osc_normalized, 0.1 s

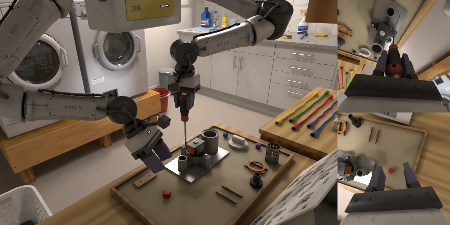R 348 -225 163, 55 25 -80, 42 -91 0, 46. L 246 -18 235, 0 1 -100, -96 -30 0, 33. Base. Camera 761 -579 570, -65 62 -43, 70 71 -4

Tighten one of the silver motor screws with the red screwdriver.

[0.000, 0.000, 0.000, 0.000, 0.000, 0.000, 0.02, -0.003, -0.002, 0.019, -0.003, -0.008, 0.049, 1.00, 0.000, 0.000, 0.000]
